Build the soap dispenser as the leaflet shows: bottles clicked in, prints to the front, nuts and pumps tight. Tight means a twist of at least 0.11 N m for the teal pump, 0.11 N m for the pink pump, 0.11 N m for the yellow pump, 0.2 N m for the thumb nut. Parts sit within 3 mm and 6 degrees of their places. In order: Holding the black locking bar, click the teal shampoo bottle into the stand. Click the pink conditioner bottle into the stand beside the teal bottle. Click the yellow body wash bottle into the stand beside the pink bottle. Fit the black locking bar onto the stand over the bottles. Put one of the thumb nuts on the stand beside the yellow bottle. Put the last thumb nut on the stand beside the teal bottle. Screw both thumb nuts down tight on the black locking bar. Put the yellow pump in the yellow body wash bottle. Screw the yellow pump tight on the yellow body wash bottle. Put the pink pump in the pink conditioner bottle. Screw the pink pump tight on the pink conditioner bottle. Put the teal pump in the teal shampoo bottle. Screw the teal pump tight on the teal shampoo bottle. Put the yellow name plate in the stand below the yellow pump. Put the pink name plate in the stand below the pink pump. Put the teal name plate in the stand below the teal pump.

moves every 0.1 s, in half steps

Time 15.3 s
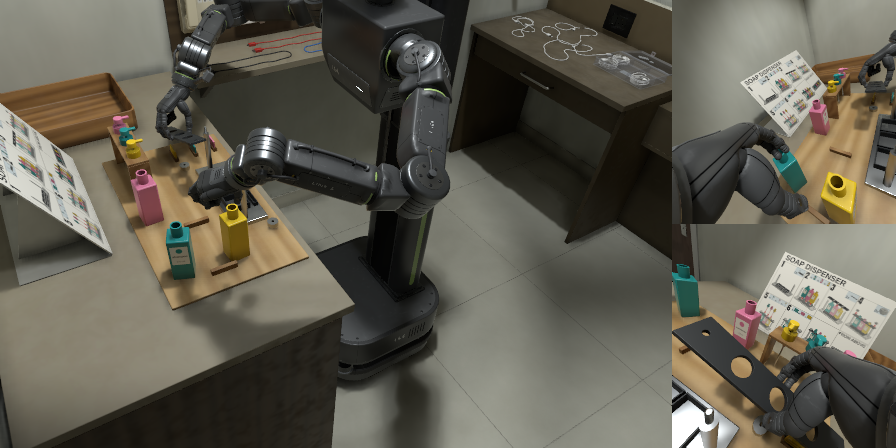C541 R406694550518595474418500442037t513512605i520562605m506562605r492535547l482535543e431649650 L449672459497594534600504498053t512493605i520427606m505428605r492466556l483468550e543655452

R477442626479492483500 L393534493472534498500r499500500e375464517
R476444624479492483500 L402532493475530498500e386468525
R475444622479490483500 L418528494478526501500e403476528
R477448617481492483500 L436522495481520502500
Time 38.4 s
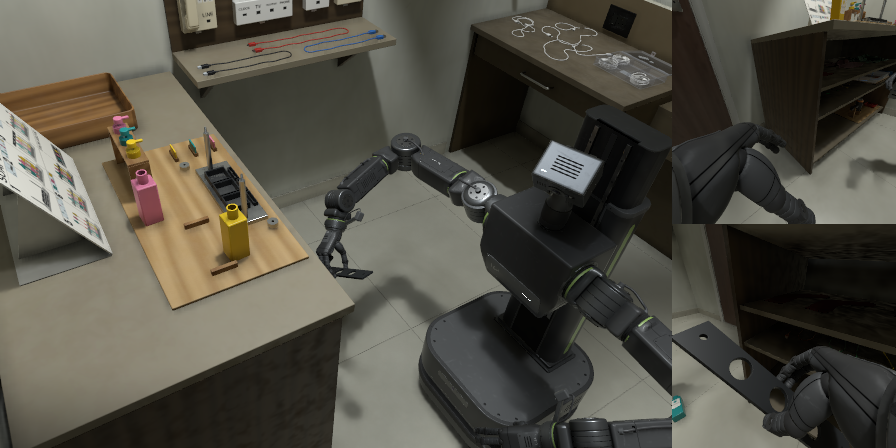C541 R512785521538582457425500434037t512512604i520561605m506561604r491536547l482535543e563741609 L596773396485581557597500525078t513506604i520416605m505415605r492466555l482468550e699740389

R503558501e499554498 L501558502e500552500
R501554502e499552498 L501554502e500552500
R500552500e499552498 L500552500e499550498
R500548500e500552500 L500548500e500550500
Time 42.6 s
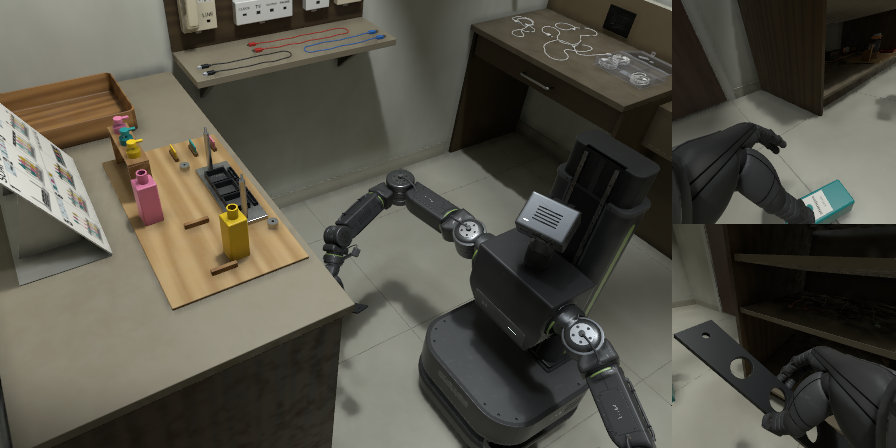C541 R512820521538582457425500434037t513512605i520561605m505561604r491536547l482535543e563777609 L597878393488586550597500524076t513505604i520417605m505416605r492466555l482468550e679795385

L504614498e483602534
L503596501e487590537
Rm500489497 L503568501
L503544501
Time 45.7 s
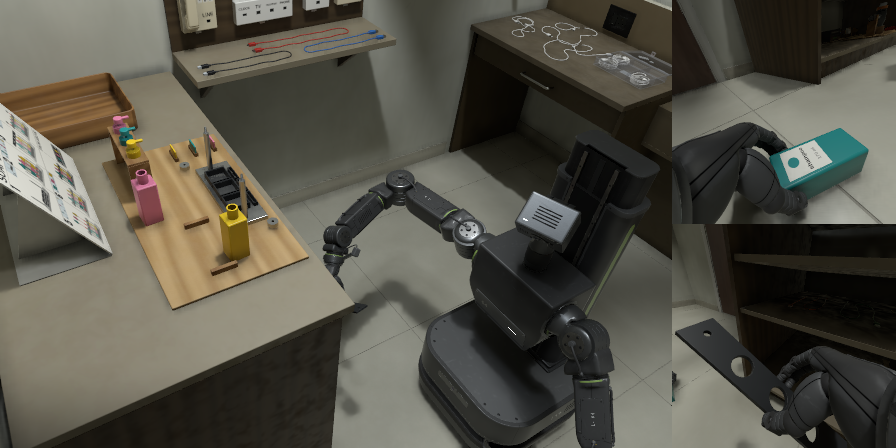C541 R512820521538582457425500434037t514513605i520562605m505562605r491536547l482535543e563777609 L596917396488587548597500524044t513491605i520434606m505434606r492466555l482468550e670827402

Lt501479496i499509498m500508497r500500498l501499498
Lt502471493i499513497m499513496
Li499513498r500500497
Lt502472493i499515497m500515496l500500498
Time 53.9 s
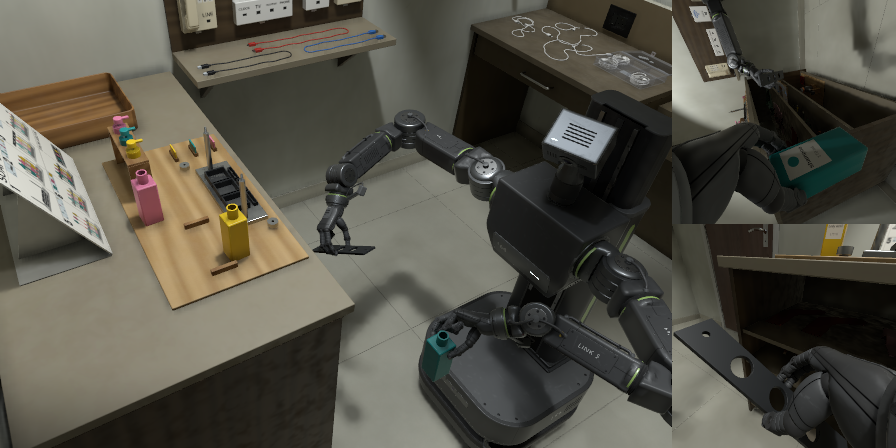C541 R512763521538582457425500434037t513512604i520562605m506562605r491536547l482535543e564720609 L565741426428555457551501414040t514488605i520435605m505435605r491465547l482465542e668715381

R502448499e499450498 L502448499e500450500
R502450499e499450498 L503450501e498450501
R503448501e499450498 L503448501e498450501
R501448502e499450498 L503450501e498450501
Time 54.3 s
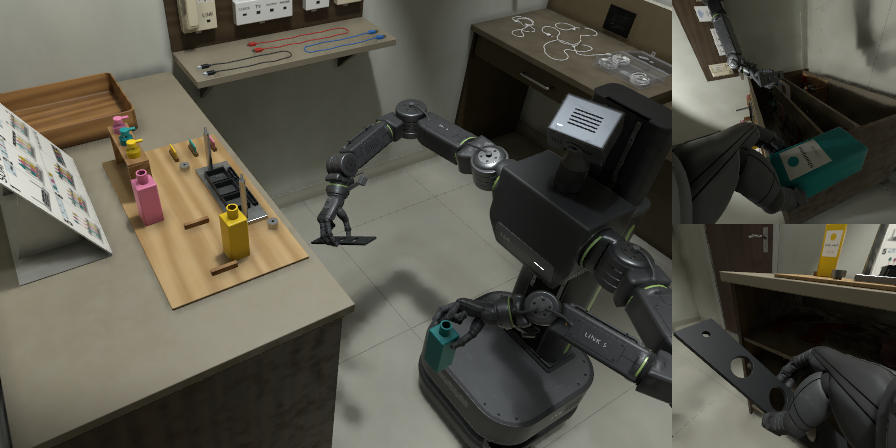C541 R512753521538582457425500434037t513512604i520562605m506562605r491536547l482535543e563711609 L566731426428555457551501414040t514488605i520435605m505435605r491465547l482465542e668706381

R501448502e499450498 L502448499e498450501
R500448500e499450498 L502448499e498450501
R502446499e499450498 L502446499e498448501
R502446499e499450498 L503448501e498450501
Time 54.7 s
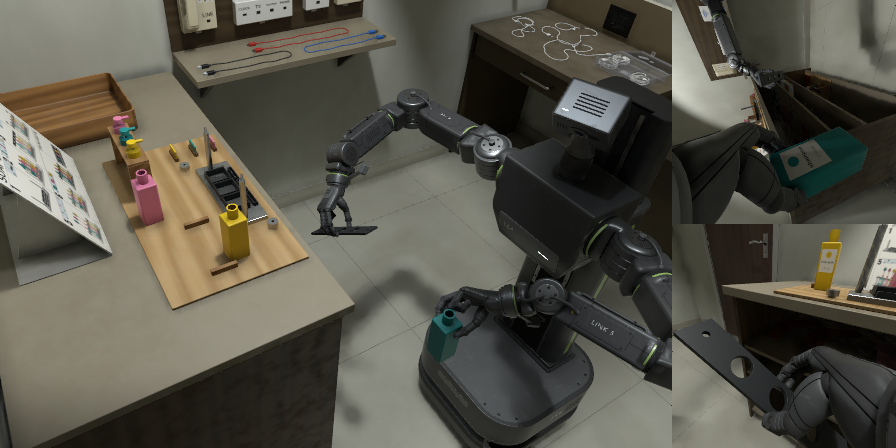C541 R512744521538582457425500434037t513512604i520562605m506562605r491536547l482535543e563702609 L565722426428555457551501414040t514488605i520435605m505435605r491465547l482465542e668697381

R503446501e500450500 L503448501e498448501
R503450501e499450498 L503450501e498450501
R502448499e499450498 L502448499e498448501
R502448499e499450498 L502448499e498450501
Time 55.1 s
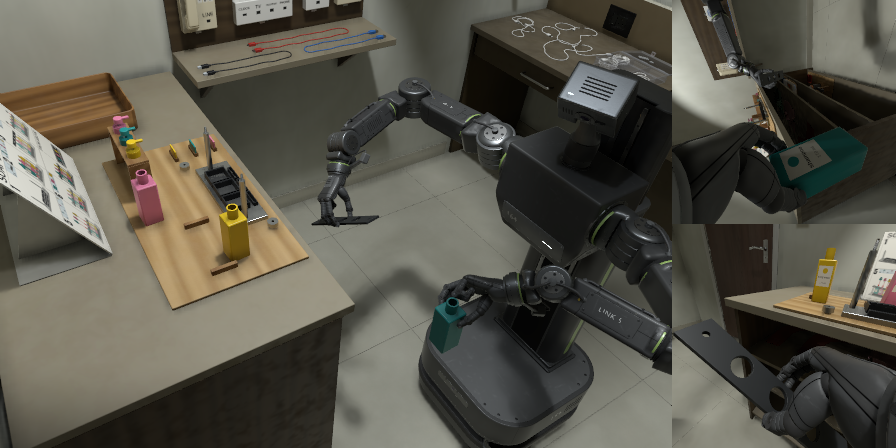C541 R512736521538582457425500434037t513512604i520562605m506562605r491536547l482535543e564693609 L566713426428555457551501414040t514488605i520435605m505435605r491465547l482465542e668689381

R502446499e499450498 L502448499e498450501
R503448501e499450498 L503448501e497450499
R503450501e499450498 L503450501e497450499
R503454501e499450498 L503454501e497452499
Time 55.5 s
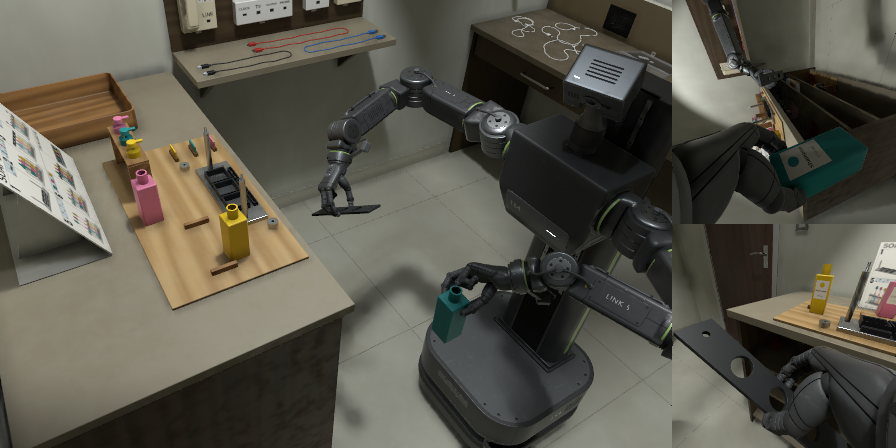C541 R512727521538582457425500434037t513512604i520562605m506562605r491536547l482535543e564684609 L566704426428555457551501414040t514488605i520435605m505435605r491465547l482465542e668680381

R502460499e497452499 L503460501e497456499
R502468499e497462499 L502468499e498464501
R500476500e497474499 L502476499e498474501
R501484502 L502486499
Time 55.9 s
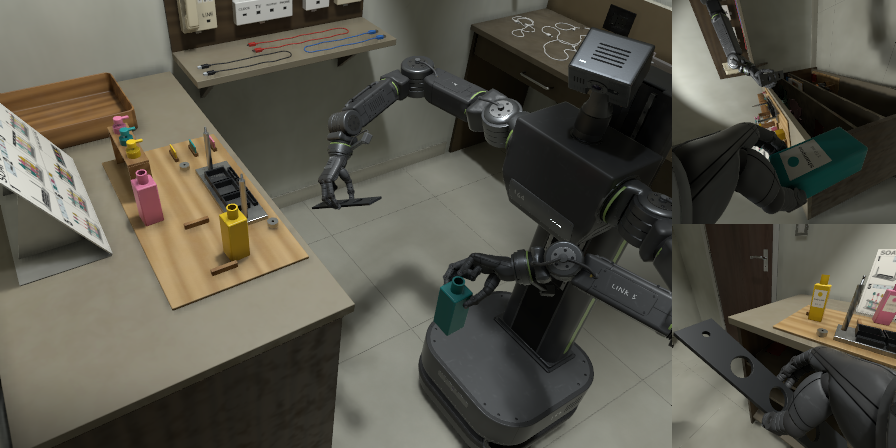C541 R512721521538582457425500434037t513512604i520562605m506562605r491536547l482535543e563677609 L565699426428555457551501414040t514488605i520435605m505435605r491465547l482465542e668673381

hold
hold
hold
R502496499
R502492499e499494498 L503492501e498494501
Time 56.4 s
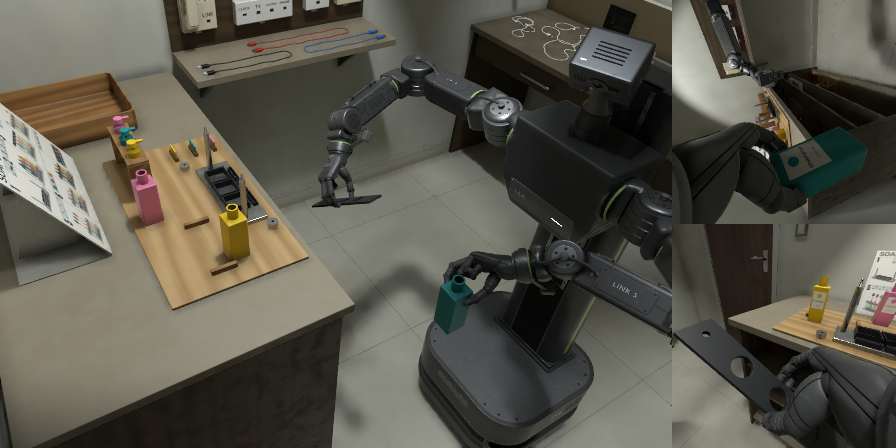C541 R512720521538582457425500434037t513512604i520562605m506562605r491536547l482535543e563677609 L565698426428555457551501414040t514488605i520435605m505435605r491465547l482465542e668673381

R502480499e499484498 L503482501e498482501
R503466501e499470498 L503468501e498468501
R503454501e500458500 L503454501e498456501
R503442501t503524495i498488497e500450500 L503440501e498448501
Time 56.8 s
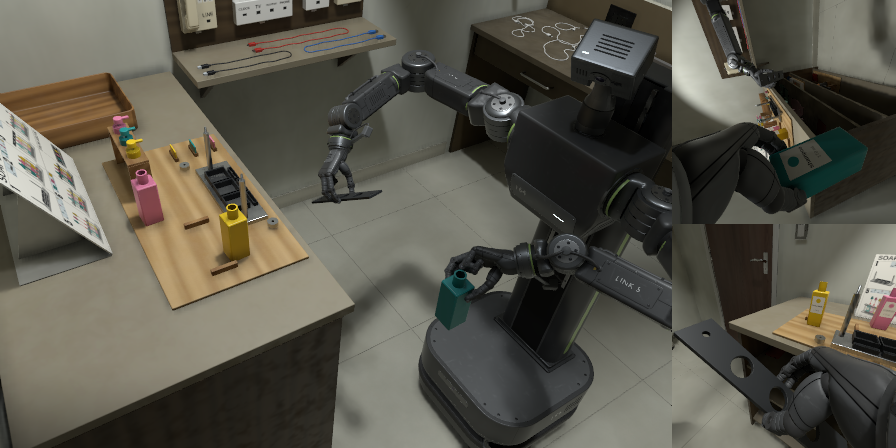C541 R512717521538582457425500434037t513512604i520562605m506562605r491536547l482535543e563672609 L565695426428555457551501414040t514488605i520435605m505435605r491465547l482465542e668668381

R502436499e500448500 L502436499e498444501
R502438499e499448498 L502440499e498446501
R502444499e499450498 L502444499e498448501
R503446501e499450498 L503446501e498448501
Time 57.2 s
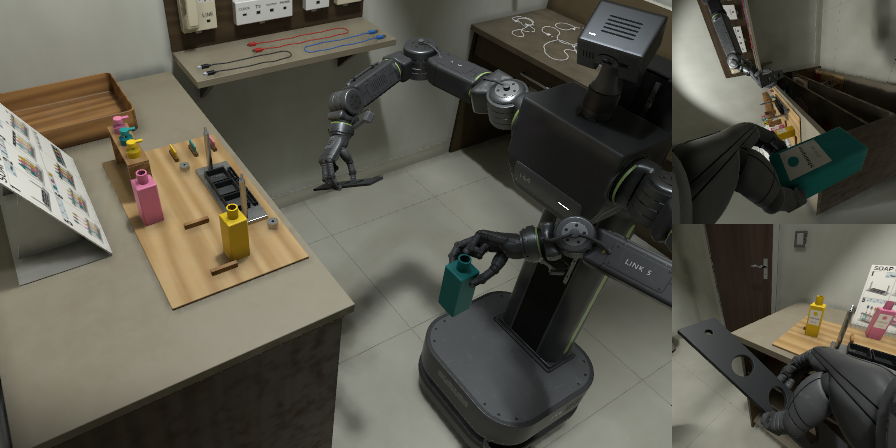C541 R512707521538582457425500434037t515512605i519561605m506561605r491536547l482535543e563663609 L565684426428555457551501414040t514488605i520435605m505435605r491465547l482465542e668659381

R503448501e499450498 L503450501e498450501
R503448501e499450498 L503448501e498450501
R503446501e499450498 L503448501e498450501
R502450499e499452498 L503450501e498450501
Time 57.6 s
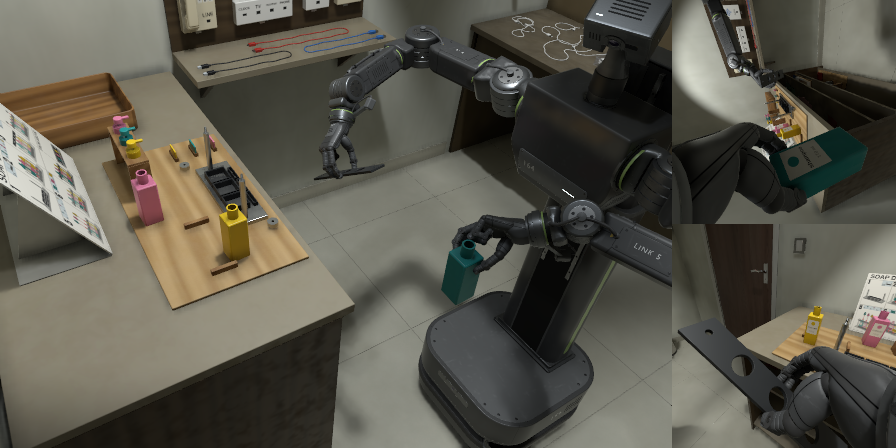C541 R512697521538582457425500434037t515512605i519561605m506561605r491536547l482535543e564655609 L565674426428555457551501414040t514488605i520435605m505435605r491465547l482465542e668650381

R502450499t500525494e499452498 L503450501e498450501
R502450499e497452499 L503450501e498452501
R503448501e499450498 L502448499e498450501
R503446501e499450498 L502448499e500450500
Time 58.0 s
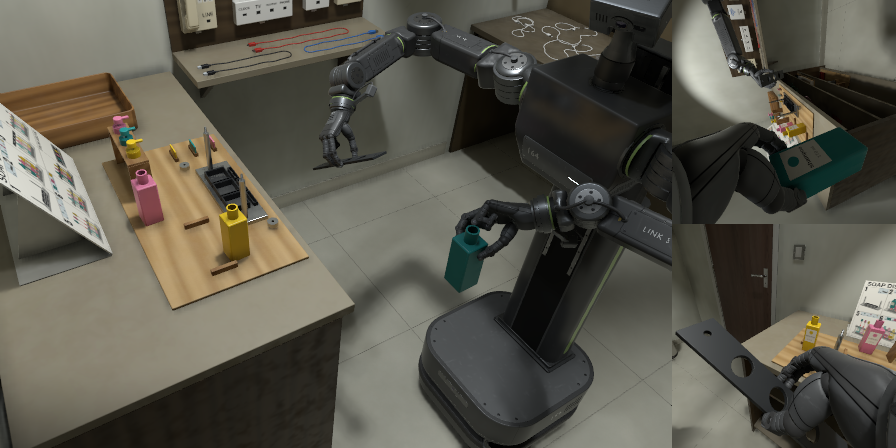C541 R512688521538582457425500434037t514512605i519561605m506561605r491536547l482535543e563646609 L565666426428555457551501414040t514488605i520435605m505435605r491465547l482465542e668641381

R503448501e499450498 L502448499e500450500
R503448501e499450498 L503450501e500450500
R503456501e497452499 L503456501e500454500
R502466499e496458497 L503468501e500462500
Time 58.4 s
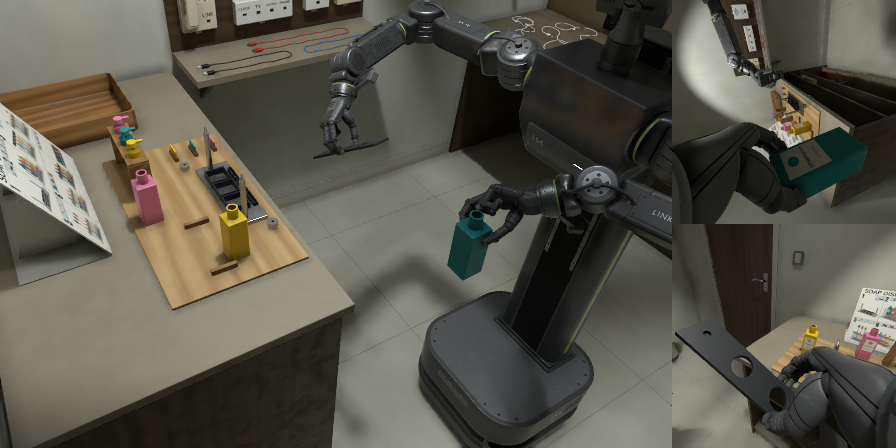C541 R512681521538582457425500434037t513512605i519561605m506561605r491536547l482535543e564637609 L565658426428555457551501414040t514488605i520435605m505435605r491465547l482465542e668633381

hold
hold
hold
R503496501
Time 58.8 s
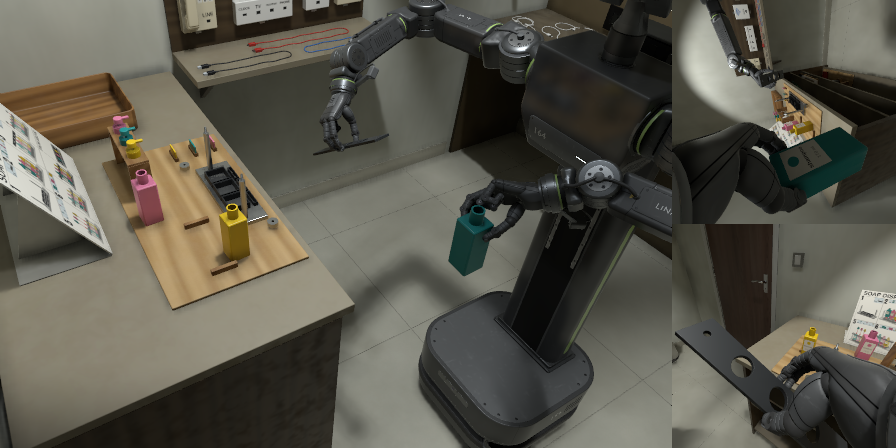C541 R512678521538582457425500434037t513512605i519561605m506561605r491536547l482535543e563634609 L565656426428555457551501414040t514488605i520435605m505435605r491465547l482465542e668630381

hold
hold
B501498500
B504493500
B507486500
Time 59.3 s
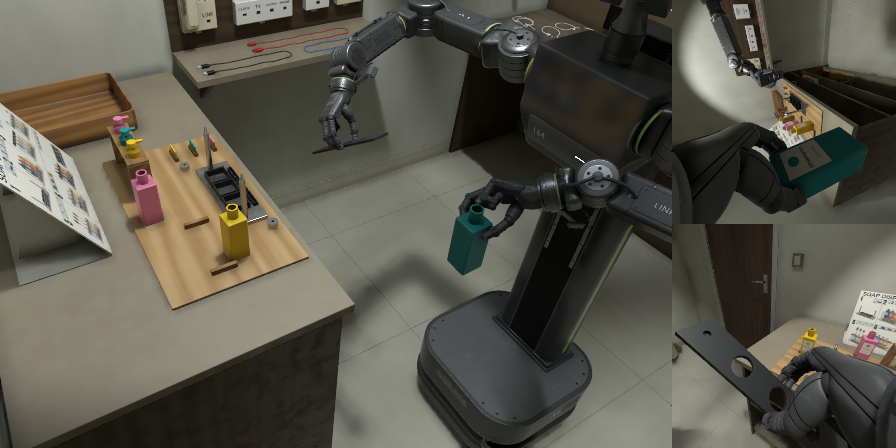C541 R511677521538582457425500434037t513512605i519561605m506561605r491536547l482535543e562634610 L564655427428555457551501414040t514488605i520435605m505435605r491465547l482465542e667630382

B511479500
B515472500
B519465499
Lt501472493i499514498m499514497r500499499 B523459499
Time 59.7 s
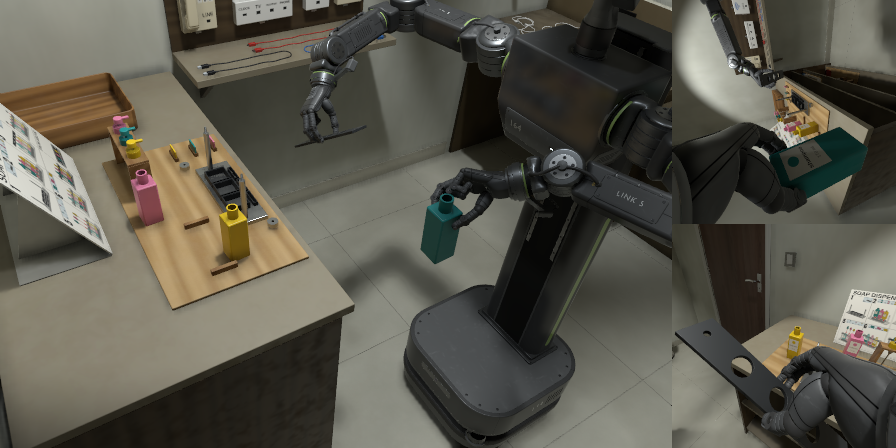C541 R498677529538582457425500434037t513512605i519561605m506561605r491536547l482535543e551634617 L551655435428555458551501414040t514488605i520435605m505435605r491465547l482465542e655630388

B526454500
B528449500
Rt500524495i500489498 B529445499
B531442499
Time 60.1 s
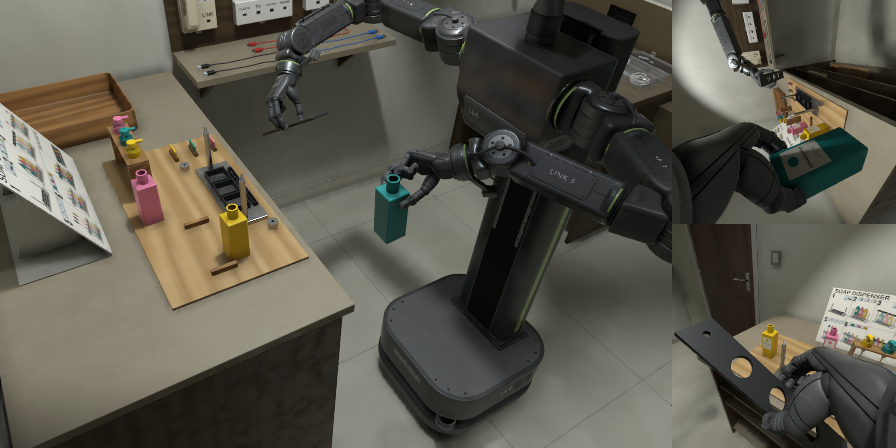C541 R475678542538582457425500434037t513512605i520561605m506561605r491536547l482535543e530634629 L529655448428555458551501414040t513488605i520435606m505435606r491464547l482465542e634630401

B533440499
B534438500
B534437500
Rt503525494 B534438499
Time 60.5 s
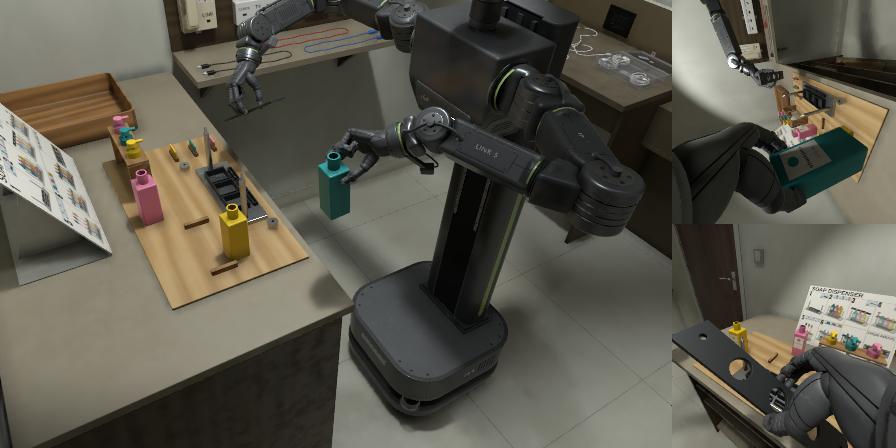C541 R452678556538582457425500434037t512512605i520561605m506561605r491536547l482535543e504634645 L505655462428555458551501414040t513488605i520435606m505435606r491464547l482465542e608630416

B533439499
B532441499
B531443500
B529447500
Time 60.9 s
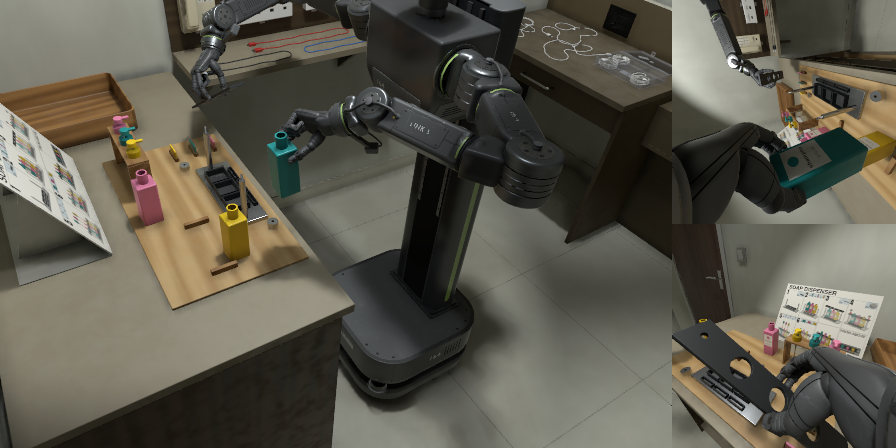C541 R424678573538582456424500435037t513512604i520561606m506561605r491536547l482535543e479634660 L477655479428555458551500414040t513488605i520435606m505435606r491464547l482465542e582630431

B526451500
L505498497 B523457499
B521462499
B517469499
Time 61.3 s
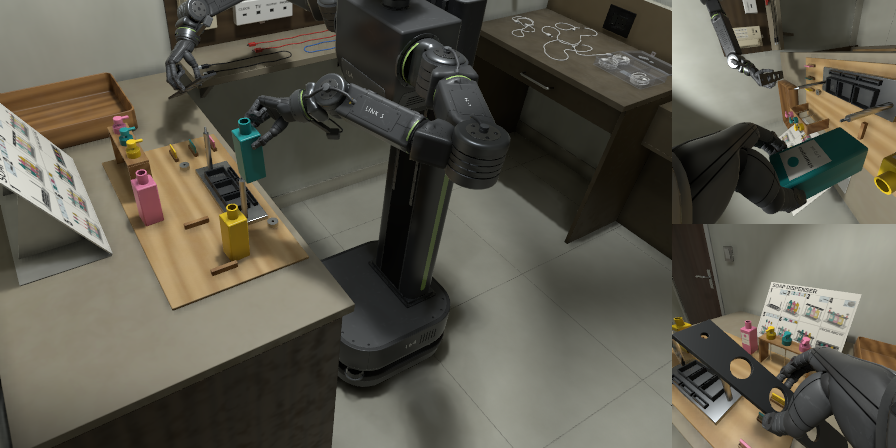C541 R408678583538582456424500435037t513512604i520561606m506561605r491536547l482535543e461634671 L461655489428555458551500414040t513488605i520435606m505435606r491464547l482465542e564630442

B513475500
B510482500
B506489500
hold
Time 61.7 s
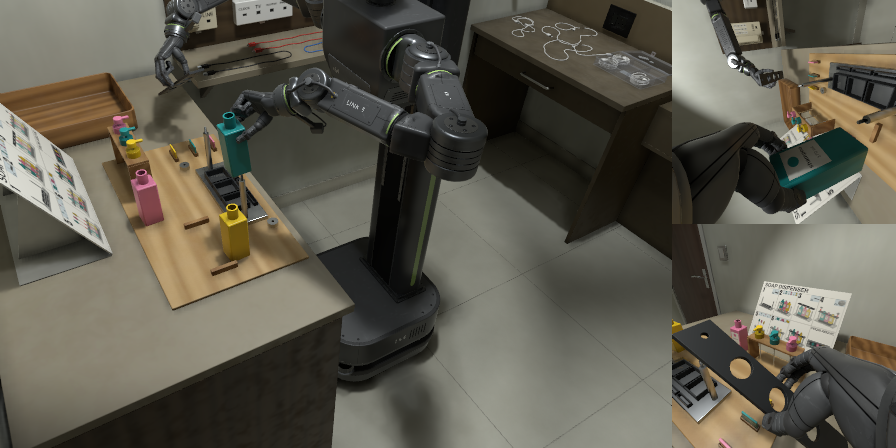C541 R400678588538582456424500435037t513512604i520561606m506561605r491536547l482535543e453634676 L452655494428555458551500414040t513488605i520435606m505435606r491464547l482465542e556630447

Rt503524494i498489497
hold
hold
hold
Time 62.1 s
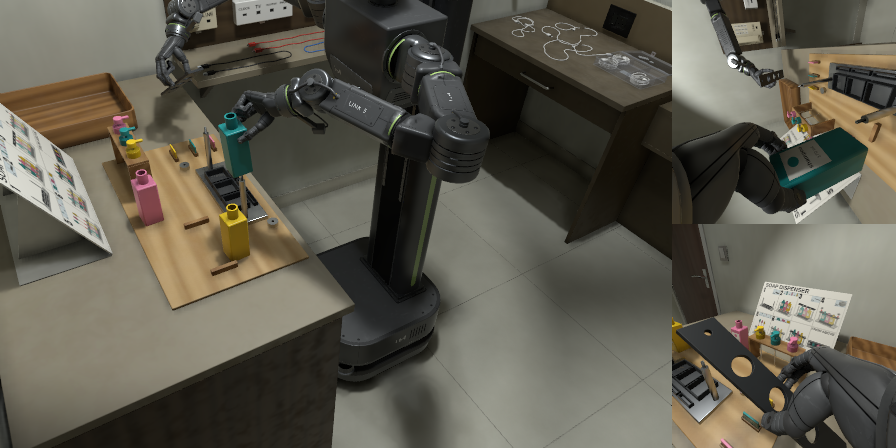C541 R400677588538582456424500435037t514512604i519562605m506561605r491536547l482535543e453634676 L453655493428555458551501414040t513488605i520435606m505435606r491464547l482465542e555630447

hold
hold
hold
hold
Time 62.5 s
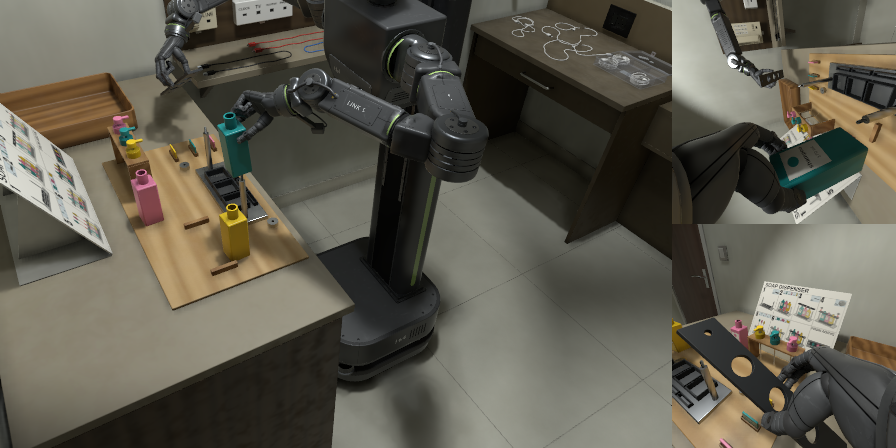C541 R400678588538582456424500435037t514512604i519562605m506561605r491536547l482535543e453634676 L453655493428555458551501414040t513488605i520435606m505435606r491464547l482465542e555630447

hold
hold
L499502516499500503500
L494504534497500504500
L488512559496502506500
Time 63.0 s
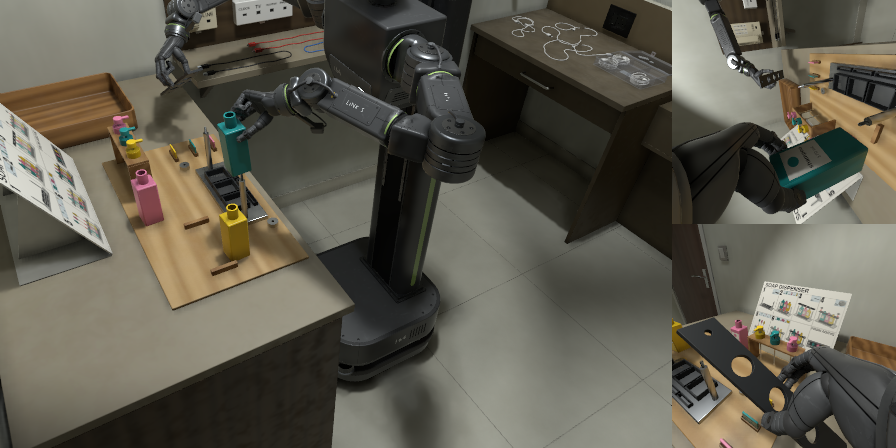C541 R400678588538582456424500435037t514512604i519562605m506561605r491536547l482535543e452634676 L452656496427554458551501414040t513488605i520435606m505435606r491464547l482465542e553631447

Rt500524495 L482518575495502509500
L482530579495502509500
L484542574497500508500
L489562556496500506500
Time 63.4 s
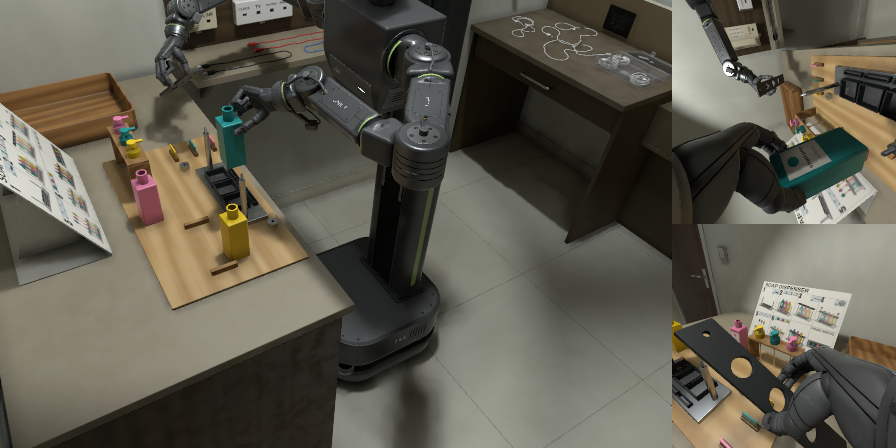C541 R400678588538582456424500435037t513512604i519561605m506561605r491536547l482535543e452634676 L449659507425550457550500413040t513488605i520435606m505435606r491464547l482465542e539636448

L495578540
L499594521e484566512
L502604508e501566511
L504600503e510562511
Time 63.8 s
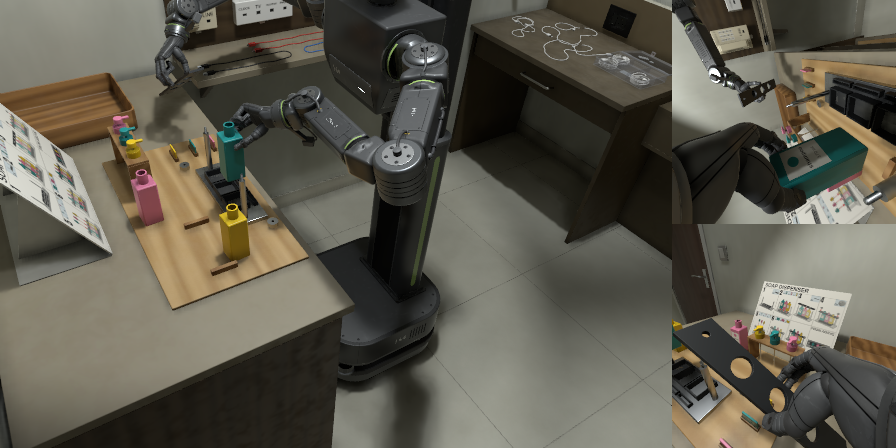C541 R400678588538582456424500435037t513512604i519561605m506561605r491536547l482535543e453634676 L447676513424548456550500413040t513488605i520435606m505435606r491464547l482465542e534648451

L504588500e511554510
L504564500
L504544500
L503522501i498514497m500514495
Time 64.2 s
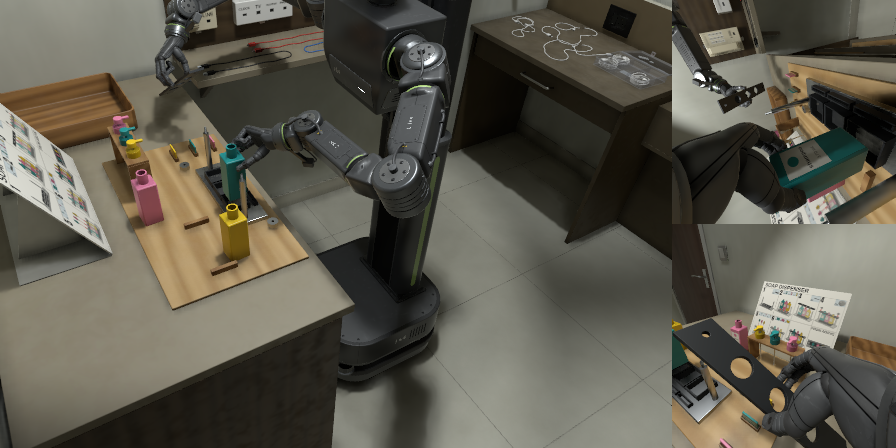C541 R400678588538582456424500435037t513512604i519561605m506561605r491536547l482535543e453634676 L448688513424548456550500413040t513488605i520435606m505435606r491464547l482465542e536656452

hold
L502502499
Rt503525494
hold
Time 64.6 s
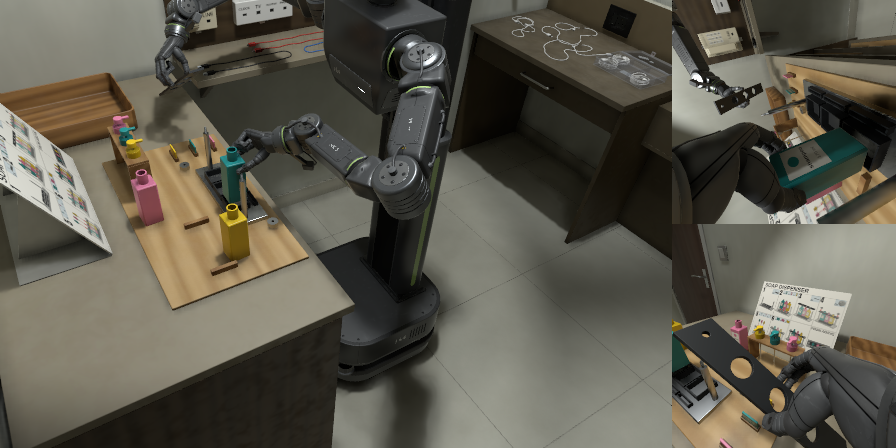C541 R400678588538582456424500435037t513512604i519561605m506561605r491536547l482535543e453634676 L448690513424548456550500413040t513488605i520435605m505435605r491464547l482465542e536656453

hold
L502500499
L502504499
L502508499502500499500
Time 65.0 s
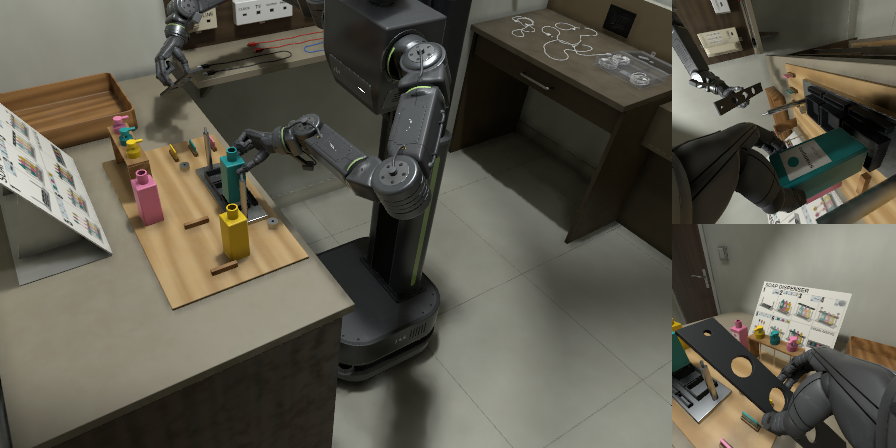C541 R400678588538582456424500435037t514512604i519561605m506561605r491536547l482535543e453634676 L447690513424548456550500413040t513488605i520435605m505435605r491464547l482465542e536657453

L502510499
Rt501524495 L502510499
L502510499
L502510499
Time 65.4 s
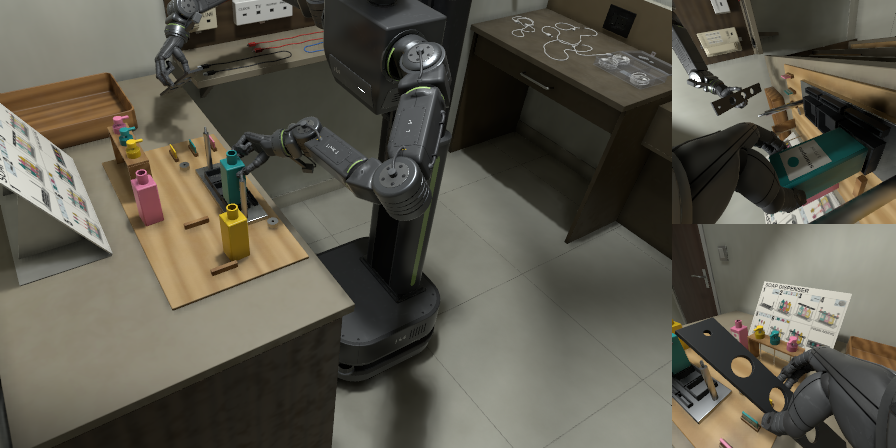C541 R400678588538582456424500435037t514512604i519561605m506561605r491536547l482535543e453634676 L447692513424549457550501413040t513488605i520435605m505435605r491464547l482465542e536658453

L504510498500498500500
L504510500
L504512500
hold
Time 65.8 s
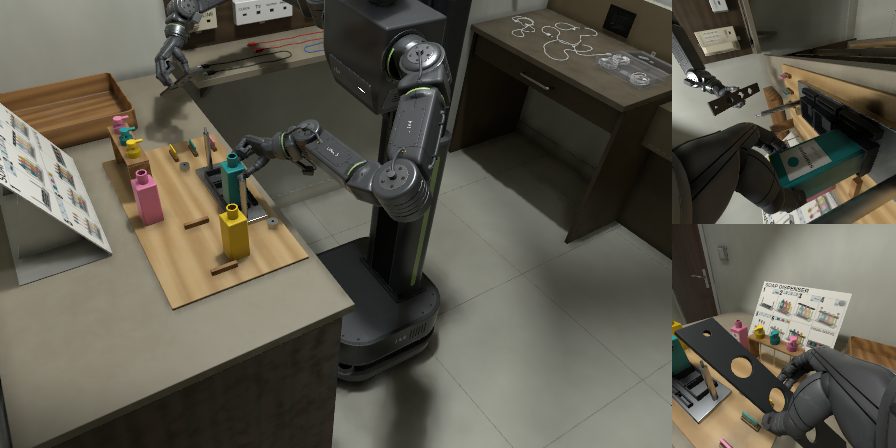C541 R400678588538582456424500435037t513512604i519561605m506561605r491536547l482535543e453634676 L447694513425549456551501414040t513488605i520435605m505435605r491464547l482465542e536659454

L502504499
hold
hold
hold
L503502501
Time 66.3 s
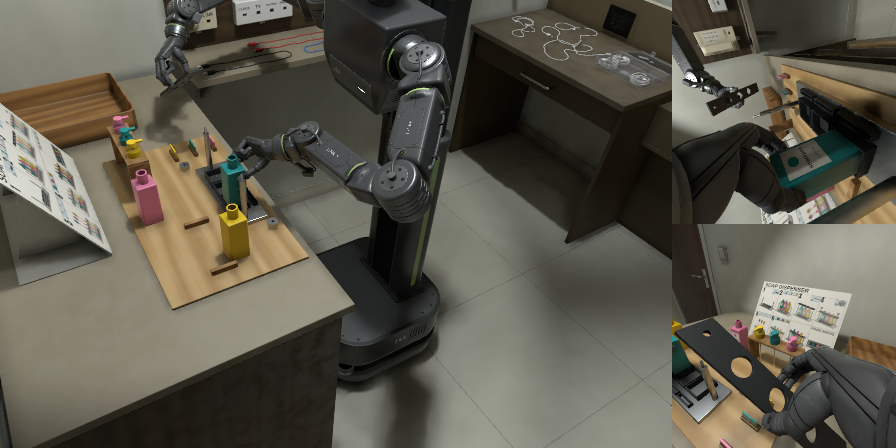C541 R400678588538582456424500435037t513512604i519561605m506561605r491536547l482535543e453634676 L447695513425549456551501414040t513488605i520435605m505435605r491464547l482465542e536659454

L503506501
L502510499
L504512498
L504514498
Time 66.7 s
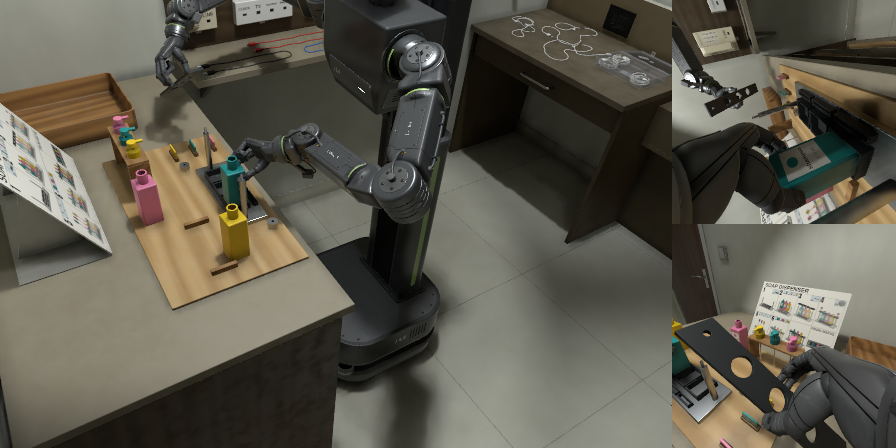C541 R400678588538582456424500435037t513512604i519561605m506561605r491536547l482535543e453634676 L447696513424548456551501414040t512488604i519435605m505435605r491464547l482465542e536660454

L504516498
L501520497t505472493
L501522497
L502526495
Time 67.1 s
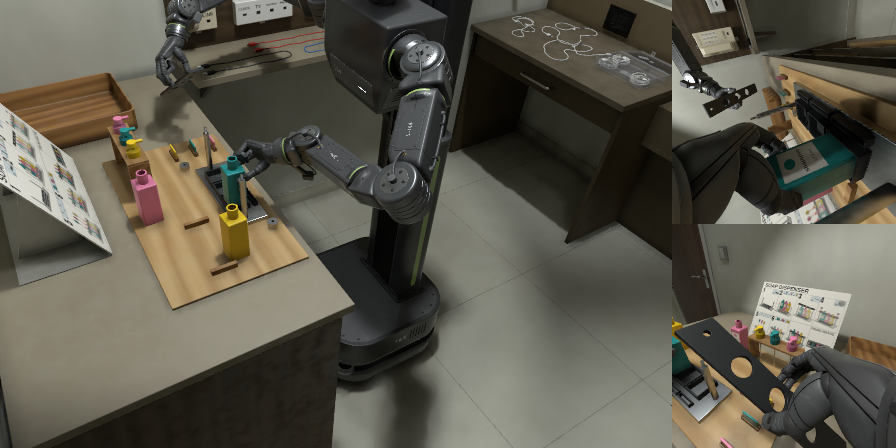C541 R400677588538582456424500435037t513512604i519561605m506561605r491536547l482535543e452634676 L447698514424548456551501414040t508488604i519436605m505435605r491464547l482465542e537662454

L502526495t506472493i500514497
L501528497
L501496497
hold
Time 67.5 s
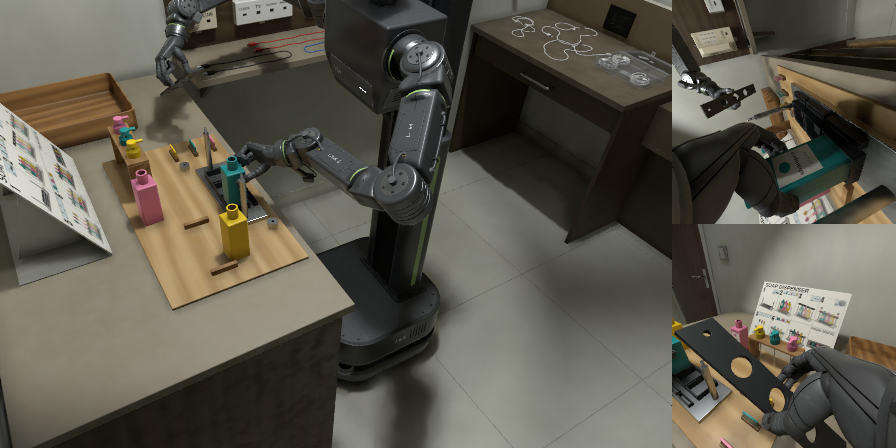C541 R400678588538582456424500435037t513512604i519561605m506561605r491536547l482535543e452634676 L448699513424548456551501414040t506488604i519436605m505436605r491464547l482465542e537663455

hold
Lt507472493
Ri500490498
Lt505472493
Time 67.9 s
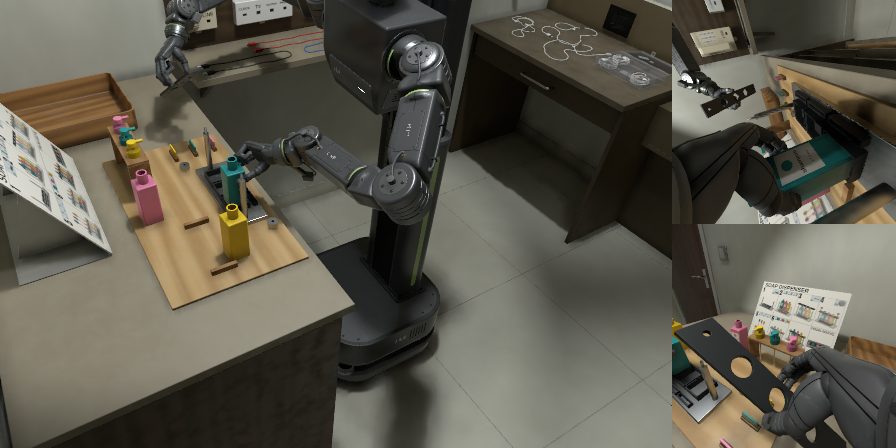C541 R400678588538582456424500435037t513512604i520561605m506561605r491536547l482535543e452634676 L447698513425549456551500414040t507488604i520436605m506435605r491464547l482465542e537662454

Lt502486498i499507499m499507498
L501500497t500501500i500501500m500501500
Li500499500m500499500
Lt500502500i500499500m500499500
L504498498t500502500i500498500m500498500
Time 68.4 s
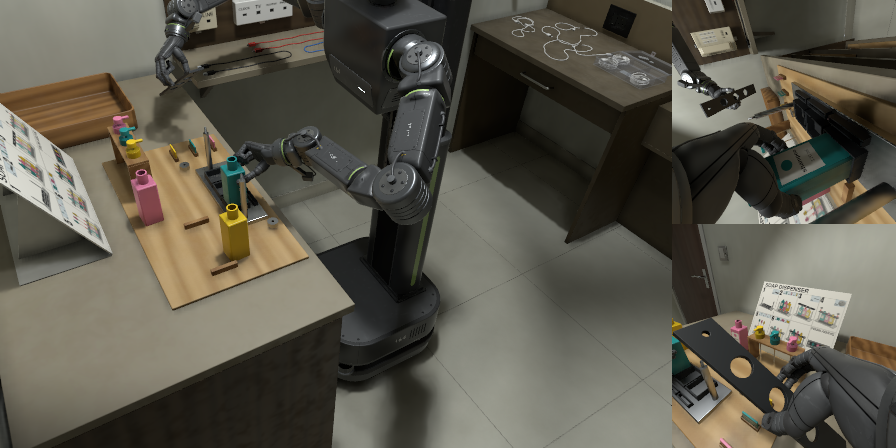C541 R400677588538582456424500435037t513512604i521561605m506561605r491536547l482535543e453634676 L447698513425549456551500414044t507490604i521434605m506433605r491464547l482465542e537662454

L504498498t500502500i500498500m500498500
L504488498t502505500i499493500m500493500r500501503l500501503
L502472499t504504501i499494500m499494500
L497450499501500497500t504502501i499496500m499496500r500502506l501502505
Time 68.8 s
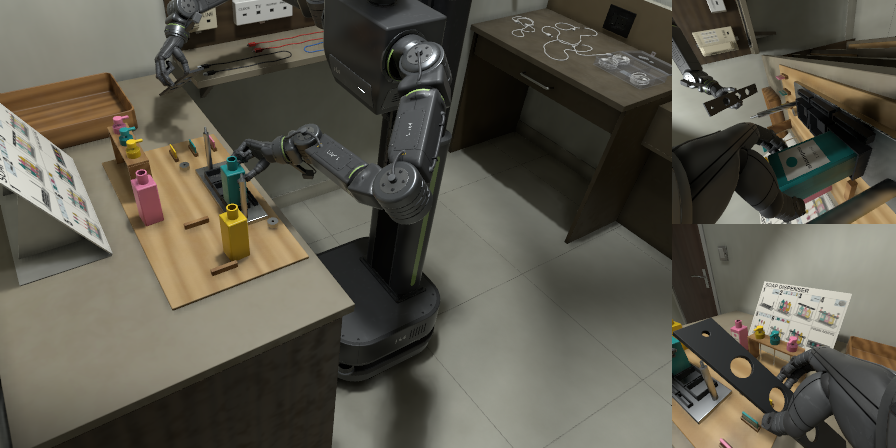C541 R400678588538582456424500435037t513512604i521561605m506561605r491536547l482535543e452634676 L447697513425549456551501414054t509494604i520428605m506428605r491465549l481466544e537661454

L488428499503498496500t504500501r500501503l500501502
L473420495506494493500
L455424493507490490500r500500502l500500501
L431440486509486487500e429444509
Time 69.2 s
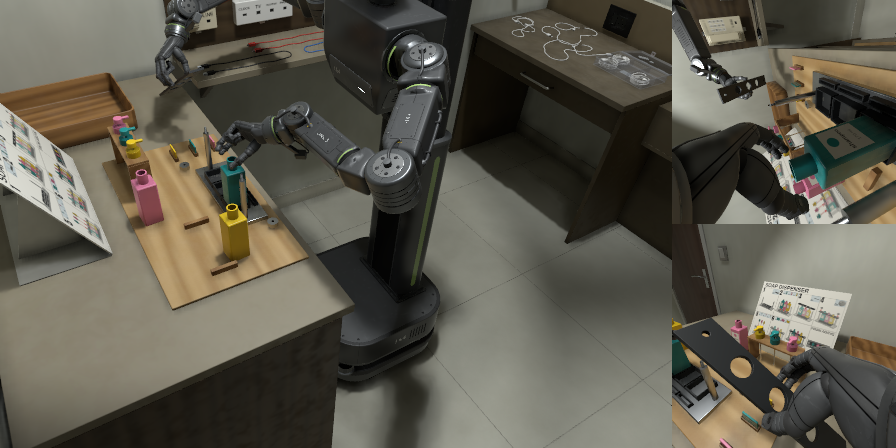C541 R400678588538582456424500435037t513512604i521561605m506561605r491536547l482535543e453634676 L443684512428553455553501415055t512495605i520427605m505427605r491466552l481467547e531653453

L406456482512482483500
L388470477515478480500r500500502l501500501
L376478476518476478500l501500501
L374484475518476478500l500500501
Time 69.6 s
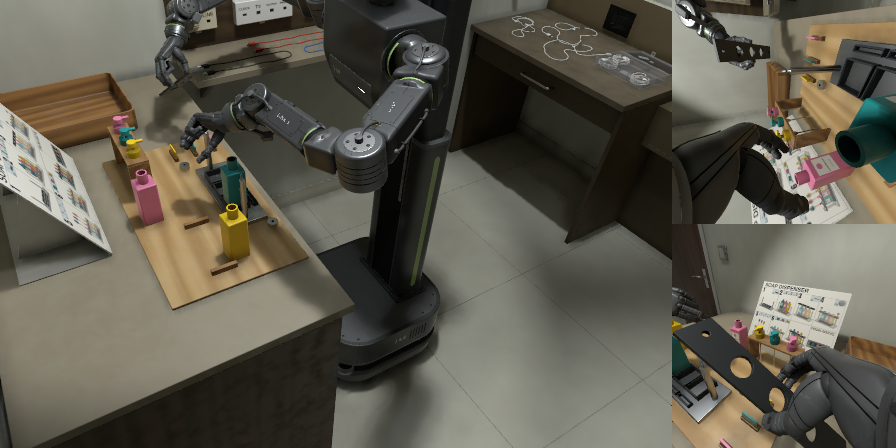C541 R400678588538582456424500435037t513512604i521561605m506561605r491536547l482535543e453634676 L425679509440564452563500422055t512494605i520427605m505427605r492466554l482467548e516645457

L377488474519476480500r500500501l500500501
L389496475518478483500l500500501
L408504477516482486500
L432512481511486490500
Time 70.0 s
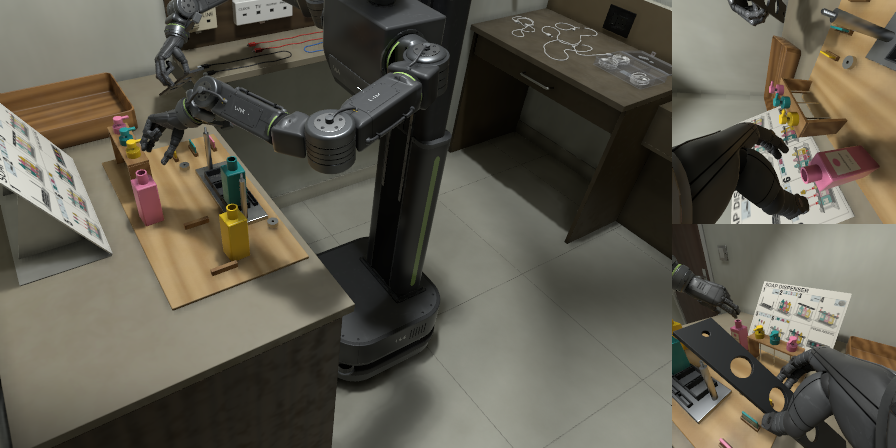C541 R400678588538582456424500435037t513512604i521561605m506561605r491536547l482535543e453634676 L404679504457577453573500432055t512494605i520427605m505427605r492466555l482467549e502641466

L456516485
L477516489504496498500l500500501e483504517
Le491502509
hold
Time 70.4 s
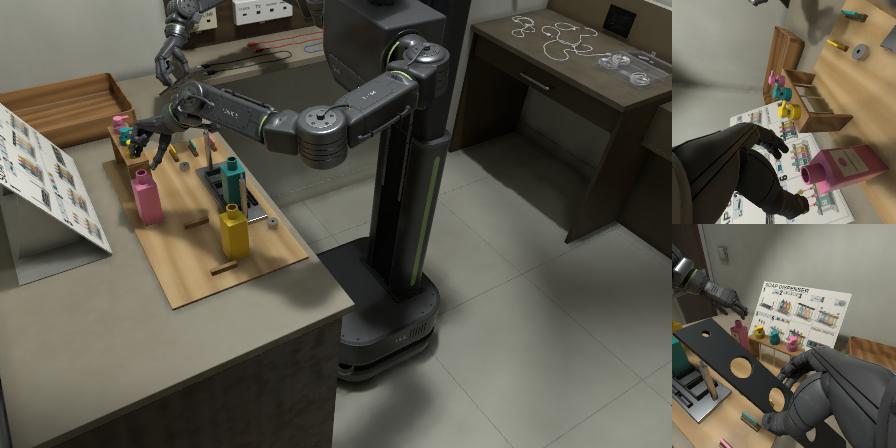C541 R400678588538582456424500435037t513512604i521561605m506561605r491536547l482535543e453634676 L399681503459579453575500434055t512494605i520427605m505427605r492466555l482467550e498642470

hold
hold
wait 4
L505498497
hold
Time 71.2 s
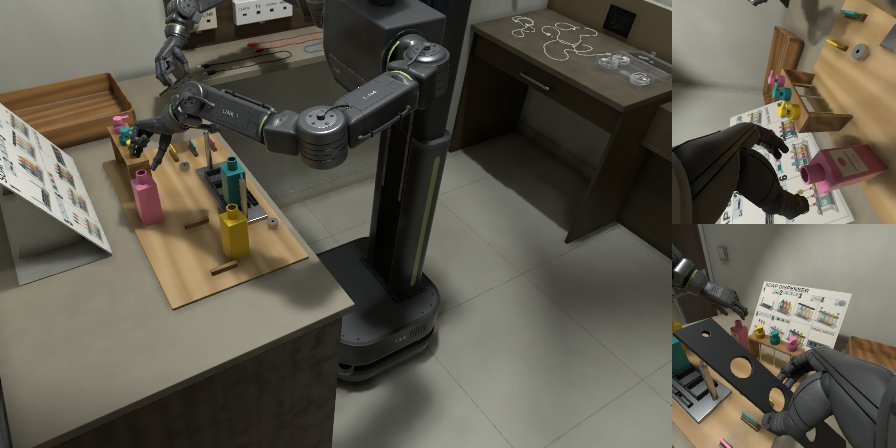C541 R400678588538582456424500435037t513512604i521561605m506561605r491536547l482535543e453634676 L399681503459578453575500434055t512494605i520427605m505427605r492466555l482467550e498642470

hold
hold
L499512498t500499500i500503500m500503500
L496524495t500497500i500505500m500505500
L494536492m500505500
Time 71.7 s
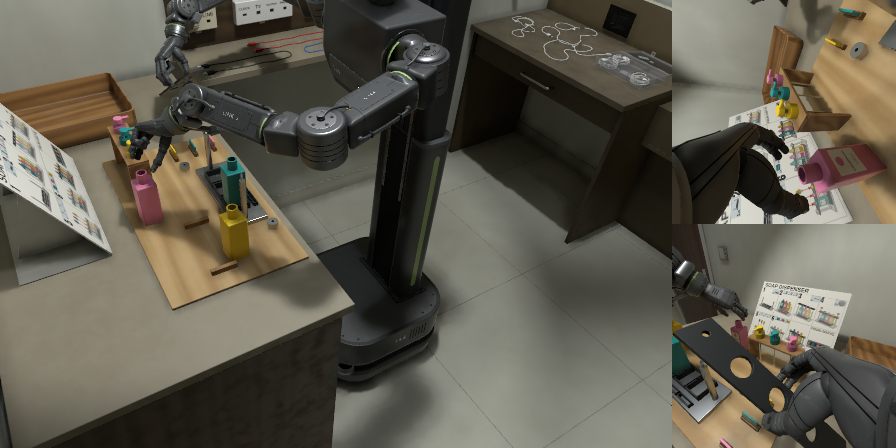C541 R400678588538582456424500435037t513512604i521561605m506561605r491536547l482535543e453634676 L399683502459578453575500434052t512494605i520429605m505429605r492466555l482467550e498643470

L494538492499500503500t500497500i500505500m500505500
L496536491t500497500i500505500m500505500
L496530491t500497500i500505500m500505500
Rt502525494i498490498 L499520494t500496500i500505500m500505500
